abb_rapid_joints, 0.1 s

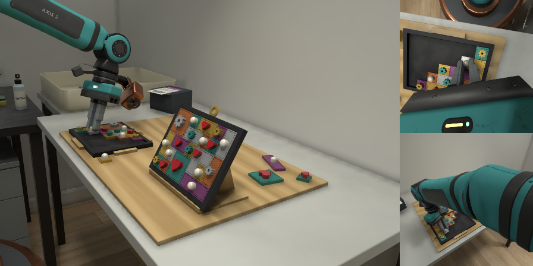R joints 6 -7 124 -6 84 -15, 459 -66 40, -37 -7 -93, -20 98 0, 12. Camera -31 -959 354, 68 66 -32, 70 -71 3
MoveAbsJ [5.9,-7.2,124.0,-6.4,84.2,-15.4], vmax, fine, tool0;
g_MoveTo 12.5;

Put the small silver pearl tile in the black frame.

MoveAbsJ [5.6,-6.8,124.0,-6.3,83.9,-15.0], vmax, fine, tool0;
g_MoveTo 0.0;
